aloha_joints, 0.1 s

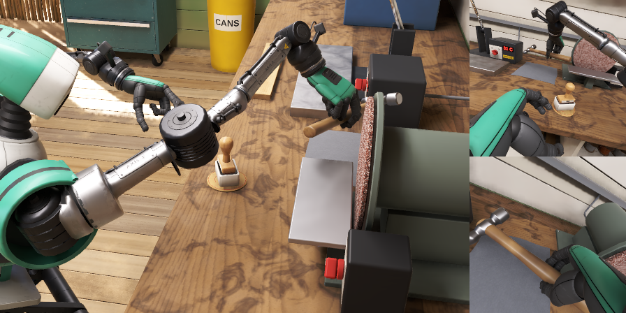R joints 128 11 -87 29 57 -95 79, 764 -252 124, 14 6 -99, 42 -91 1, 9, tips 15 41 123, 23 69 125, 5 62 122, -10 43 56, -22 41 51. L joints 117 65 -77 133 95 -40 70, 444 -4 104, -18 -73 -66, -94 33 -12, 61, tips 15 -9 125, 24 -84 126, 6 -85 126, -10 -40 66, -21 -39 59. Torso joints 106. Camera -112 -1108 747, 49 71 -51, 82 -57 1
[2.041, 1.131, -1.346, 2.318, 1.653, -0.700, 1.221, 0.63, 0.015, -0.009, 0.125, 0.024, -0.084, 0.126, 0.006, -0.085, 0.126, -0.010, -0.040, 0.066, -0.021, -0.039, 0.059, 2.239, 0.196, -1.524, 0.514, 1.003, -1.662, 1.380, 0.10, 0.015, 0.041, 0.123, 0.023, 0.069, 0.125, 0.005, 0.062, 0.122, -0.010, 0.043, 0.056, -0.022, 0.041, 0.051, 0.106]

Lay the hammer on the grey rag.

[2.041, 1.133, -1.346, 2.320, 1.652, -0.700, 1.222, 0.63, 0.015, -0.008, 0.125, 0.024, -0.084, 0.126, 0.006, -0.084, 0.126, -0.010, -0.041, 0.065, -0.021, -0.039, 0.060, 2.199, 0.232, -1.518, 0.621, 0.981, -1.636, 1.512, 0.00, 0.019, 0.070, 0.107, 0.021, 0.051, 0.119, 0.005, 0.058, 0.120, -0.010, 0.043, 0.056, -0.021, 0.041, 0.051, 0.106]
